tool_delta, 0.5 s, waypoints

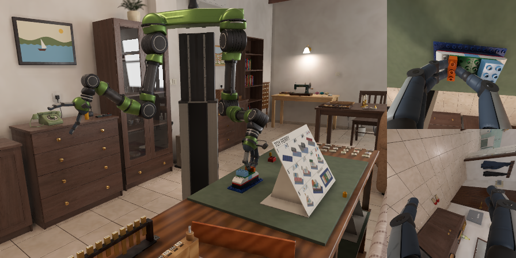R -638 215 1325, -67 52 -52, -42 -85 -31, 126, tips 0 -75 146, 12 74 147, -12 74 147. L 263 458 1282, 3 100 5, -67 6 -74, 10, tips 0 15 144, 12 -13 146, -12 -12 147. Base. Camera 1350, -1 20 98, 100 3 0

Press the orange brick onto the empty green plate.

R500500500i500500500m500500500 L501500499500500500517t500509501i500492500m500491500 B500500500
